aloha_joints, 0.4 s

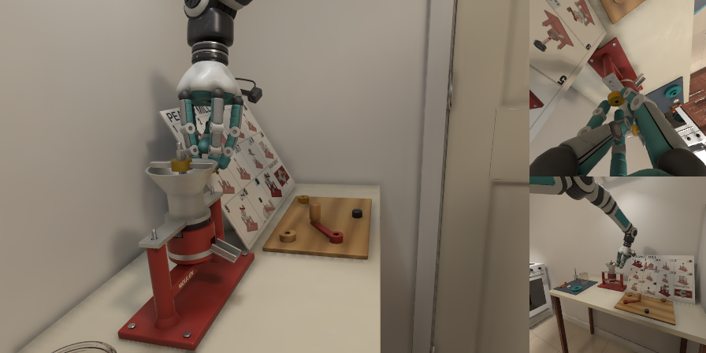R joints 35 62 55 18 69 -115, 667 -328 196, 9 30 -95, 28 91 31, 35, tips 0 26 130, 20 -6 154, 14 21 155, -13 22 155, -20 -6 155. Torso joints 791. Base. Camera 624 274 320, -7 -96 -27, -99 9 -6
[0.605, 1.090, 0.959, 0.323, 1.212, -2.013, 0.22, 0.000, 0.026, 0.130, 0.020, -0.006, 0.154, 0.014, 0.021, 0.155, -0.013, 0.022, 0.155, -0.020, -0.006, 0.155, 0.791, 0.000, 0.000, 0.000]

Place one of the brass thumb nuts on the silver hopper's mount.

[0.607, 1.093, 0.957, 0.324, 1.211, -2.015, 0.22, 0.000, 0.025, 0.129, 0.013, -0.006, 0.151, 0.014, 0.021, 0.155, -0.013, 0.022, 0.155, -0.012, -0.006, 0.153, 0.791, 0.000, 0.000, 0.000]
